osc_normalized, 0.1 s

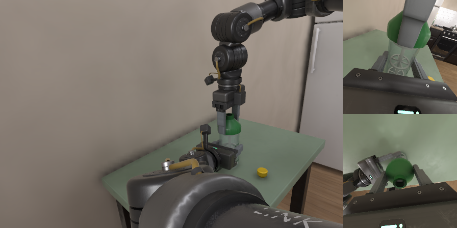R 464 -352 142, 0 0 -100, -16 -99 0, 70. L 462 -354 70, -7 -98 -17, -100 7 1, 60. Camera 247 249 432, 55 -76 -36, -83 -56 -9

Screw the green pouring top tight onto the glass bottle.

[0.000, 0.000, 0.000, 0.000, 0.000, 0.000, -0.47, 0.000, 0.000, 0.000, 0.000, 0.000, 0.000, 0.08]
